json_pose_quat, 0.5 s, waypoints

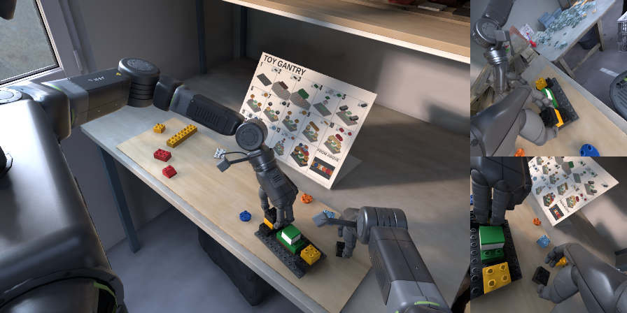R 563 -87 42, 0 0 -100, 70 71 0, 45, tips 15 17 125, 24 77 126, 6 76 125, -10 40 67, -21 39 60. L 460 61 57, 3 -1 -100, -7 100 -1, 28, tips 14 -23 124, 24 -66 125, 6 -66 126, -10 -43 56, -22 -42 51. Base. Camera 73 -343 705, 43 64 -63, 83 -56 0
{"right": {"position": [0.563, -0.087, 0.042], "rotation": [0.000, 0.381, 0.924, 0.002], "gripper": 0.045, "thumb": [0.015, 0.017, 0.125], "index": [0.024, 0.077, 0.126], "middle": [0.006, 0.076, 0.125], "ring": [-0.010, 0.040, 0.067], "little": [-0.021, 0.039, 0.060]}, "left": {"position": [0.460, 0.061, 0.057], "rotation": [0.013, -0.036, 0.999, -0.003], "gripper": 0.028, "thumb": [0.014, -0.023, 0.124], "index": [0.024, -0.066, 0.125], "middle": [0.006, -0.066, 0.126], "ring": [-0.010, -0.043, 0.056], "little": [-0.022, -0.042, 0.051]}, "base": [0.000, 0.000, 0.000]}

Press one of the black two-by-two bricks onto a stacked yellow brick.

{"right": {"position": [0.563, -0.088, 0.029], "rotation": [0.001, 0.381, 0.925, 0.002], "gripper": 0.029, "thumb": [0.015, 0.024, 0.125], "index": [0.023, 0.068, 0.126], "middle": [0.006, 0.067, 0.125]}, "left": {"position": [0.458, 0.072, 0.087], "rotation": [0.012, -0.055, 0.998, -0.002], "gripper": 0.049, "thumb": [0.015, -0.013, 0.124], "index": [0.024, -0.079, 0.125], "middle": [0.006, -0.080, 0.125], "ring": [-0.010, -0.042, 0.060], "little": [-0.021, -0.040, 0.054]}}
